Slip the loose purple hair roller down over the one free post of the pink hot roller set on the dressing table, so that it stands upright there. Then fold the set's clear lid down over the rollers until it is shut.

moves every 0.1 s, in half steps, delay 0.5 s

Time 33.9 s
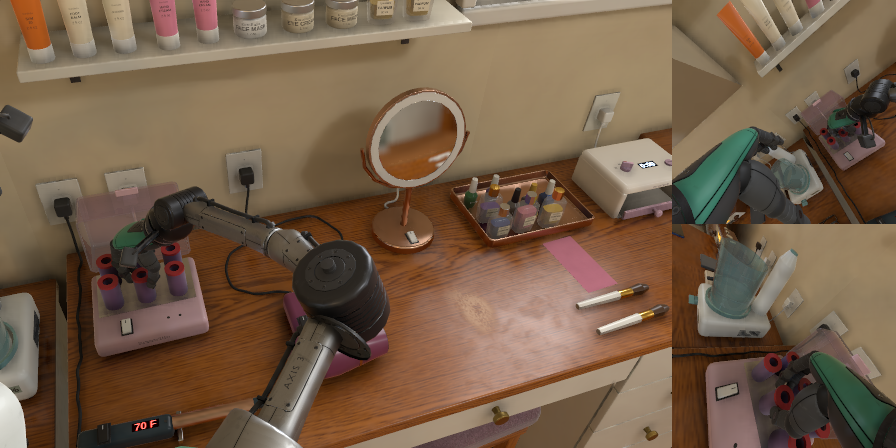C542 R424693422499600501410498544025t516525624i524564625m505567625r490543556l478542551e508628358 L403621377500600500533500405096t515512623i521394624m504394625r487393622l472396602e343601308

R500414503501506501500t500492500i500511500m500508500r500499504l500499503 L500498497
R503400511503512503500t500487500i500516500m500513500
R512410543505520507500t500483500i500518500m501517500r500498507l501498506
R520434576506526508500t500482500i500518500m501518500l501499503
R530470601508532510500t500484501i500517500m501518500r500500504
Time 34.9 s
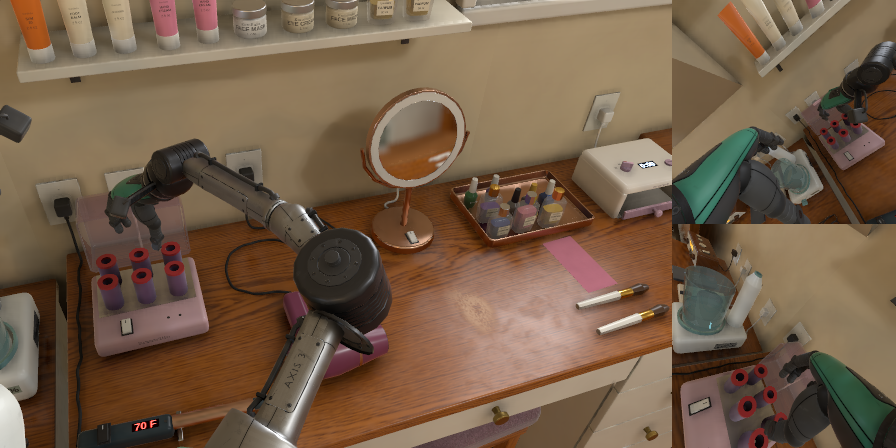C542 R427670432494600505418493557074t515502624i524591626m506591625r490541563l479540556e507621357 L403621376500600500533500405096t515512623i521394624m504394625r487393622l472396602e343601308

R509504538504508501500
hold
hold
hold
hold
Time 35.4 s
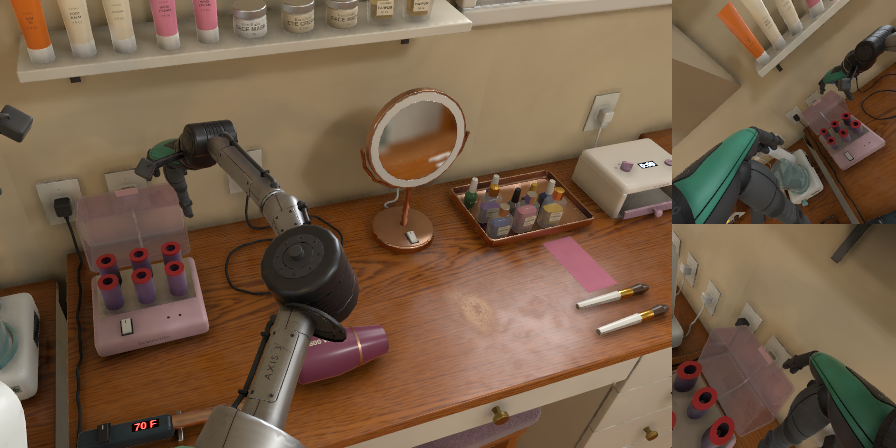C542 R434671457489599511433484573096t515488623i524605624m506606625r490541566l478540559e496627362 L403621377500600500533500406096t515512623i521394624m504394625r487393622l472396602e343601308

hold
R500502500
R501520499
R501542499
R501554499
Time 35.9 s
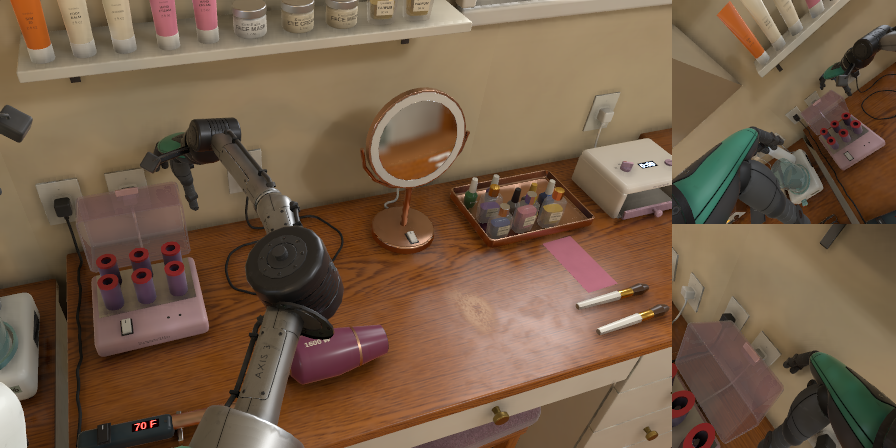C542 R435672460489599513435483574096t515488623i524606624m506606625r490541566l478540559e495627363 L403621376500600500533500405096t515512623i521394624m504394625r487393622l472396602e343601308

R500546500
R500530500
R500514497
R504496487i500499501
R510482474i500498501
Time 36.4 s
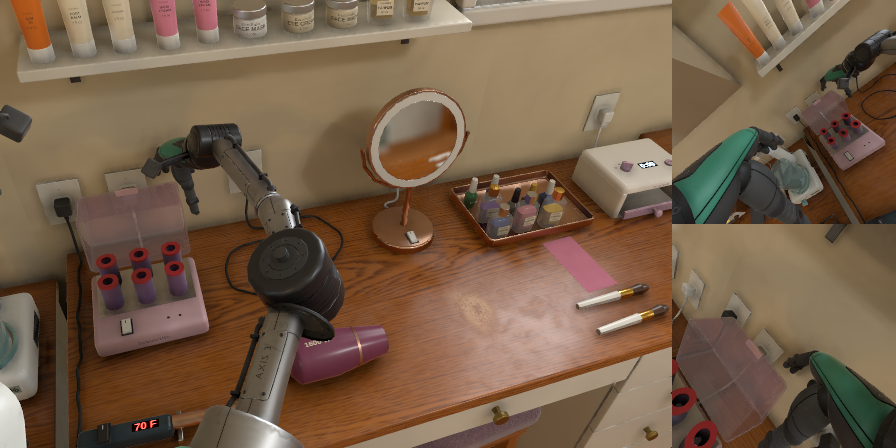C542 R435677460489599513435483574096t515488623i524606624m506606625r490541566l478540559e496630363 L403621376500600500533500405096t515512623i521394624m504394625r487393622l472396602e343601308

R515468457i500496502
R520462442i500495502
R524462432i500495502
R525468428499502499500r500499500
R524476427496504499500
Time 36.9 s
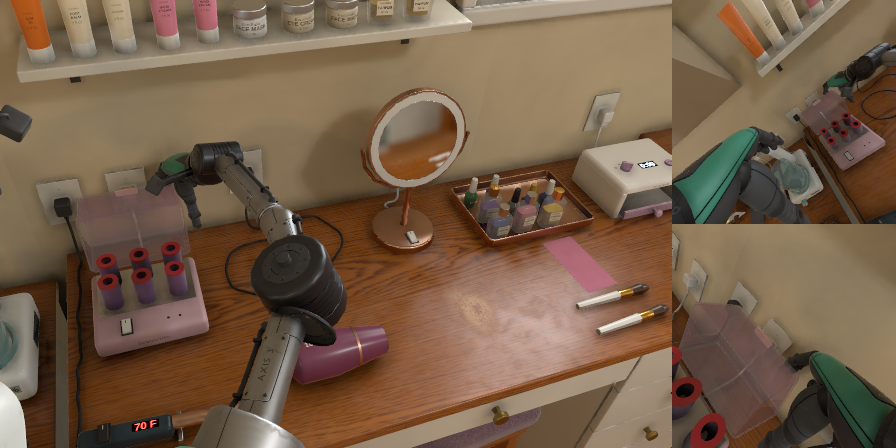C542 R435681459488598513435483574096t515488623i524609623m506606625r490541566l478540559e499629362 L403621377500600500533500405096t515512623i521394624m504394625r487393622l472396602e343601308

R522484425494506497500
R521494424493508496500
R521502424494510495500i501500500
R519512426494510495500
R521522427493508496500i500501500e544514467
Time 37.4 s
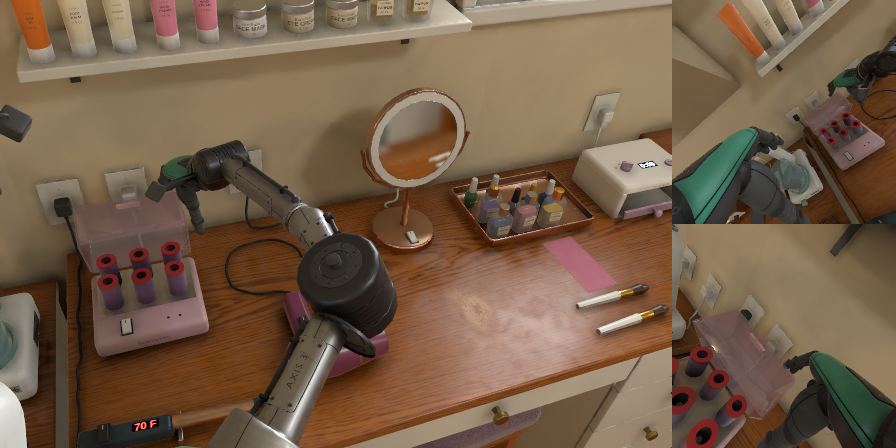C542 R441673444489598514436483575096t515488623i524604625m506606625r490540566l478540559e514621353 L403621376500600500533500405096t515512623i521394624m504394625r487393622l472396602e343601308

R520530431493508496500e540522471
R517536437494508497500
R515540446494508497500i500501500
R511538456494506497500
R508532467
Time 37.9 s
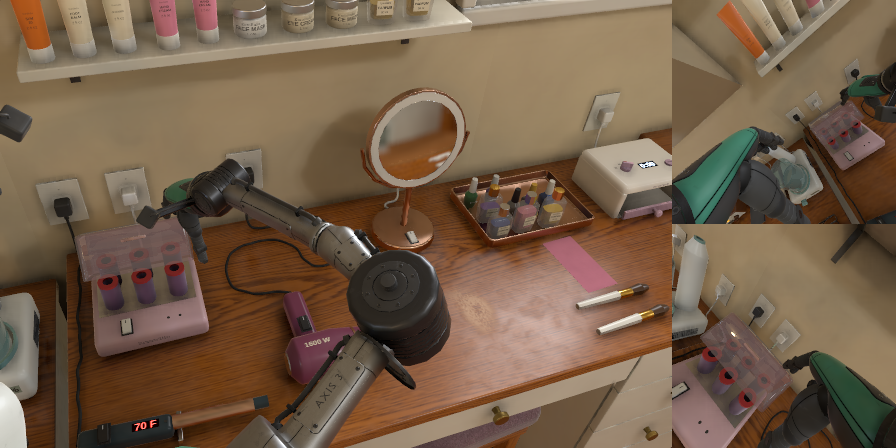C542 R446674425493599510442488580096t515488623i524604625m506606625r490540566l478540559e526619343 L403621376500600500533500405096t515512623i521394624m504394625r487393622l472396602e343600308

R506526478
R504516490
R501510496
R501510499
hold
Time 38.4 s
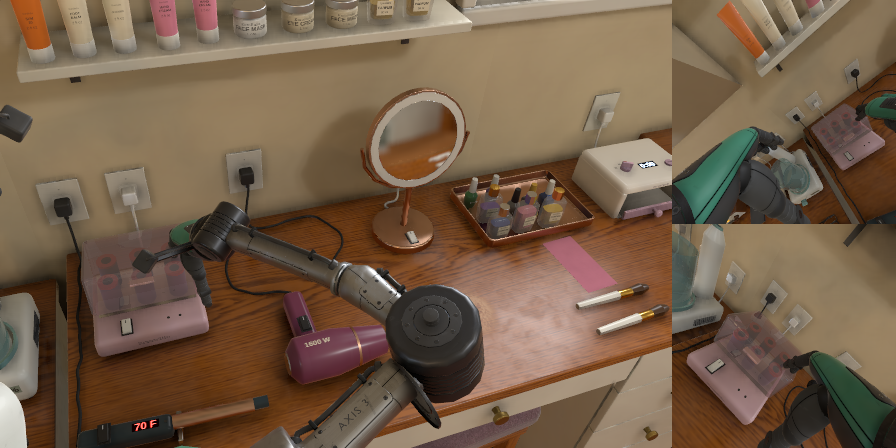C542 R450683411496600507447492584096t515488623i524605625m506606625r490540566l478540559e533625338 L403621376500600500533500405096t515512623i521394624m504394625r487393622l472396602e343600308

hold
R500490500m501497501
R503468500
R509442502
R518428501m499500500
